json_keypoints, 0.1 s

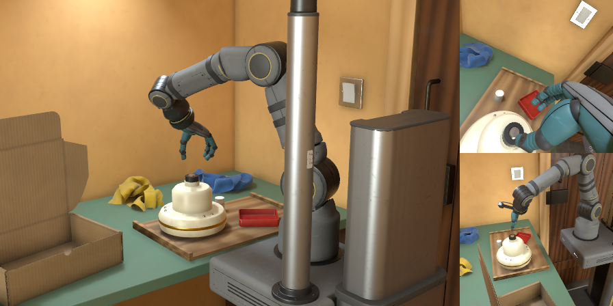R 475 3 216, 29 -3 -96, -30 -95 -6, 49, tips 13 10 105, 20 72 106, 6 72 105. Base. Camera -790 904 617, 75 -61 -25, -63 -78 0
{"arm": {"points": [439.9, 7.6, 330.7, 485.0, 36.4, 217.8, 464.0, -29.6, 213.9], "thumb": [12.8, 9.8, 104.6], "index": [20.1, 71.5, 105.6], "middle": [5.5, 72.0, 105.3]}, "base": [0.0, 0.0, 0.000]}

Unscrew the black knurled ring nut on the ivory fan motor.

{"arm": {"points": [451.4, 9.0, 323.9, 493.0, 34.4, 208.8, 460.4, -27.0, 204.6], "thumb": [12.8, 8.2, 104.7], "index": [20.2, 71.0, 105.6], "middle": [5.5, 70.5, 105.3]}, "base": [0.2, 0.0, 0.000]}
